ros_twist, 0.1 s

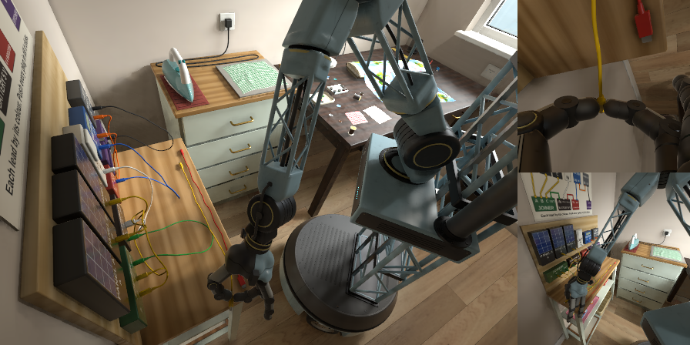R 400 532 824, 8 48 -87, -89 -36 -28, 4, tips 0 -17 158, 30 94 177, 0 10 161, -30 94 177. Base. Camera 335 702 1519, 18 -64 -75, -92 -37 10

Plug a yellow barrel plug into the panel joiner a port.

twist: {linear: {x: 0.038, y: 0.029, z: 0.021}, angular: {x: 0.11, y: -0.36, z: -0.58}}
gripper: {position: 0.000}
thumb: {thumb_x: 0.000, thumb_y: 0.015, thumb_z: -0.009}
index: {index_x: 0.000, index_y: 0.000, index_z: 0.000}
middle: {middle_x: 0.000, middle_y: -0.016, middle_z: -0.015}
ring: {ring_x: 0.000, ring_y: 0.000, ring_z: 0.000}
cmd_vel: {linear: {x: 0.000, y: 0.000}, angular: {z: 0.00}}
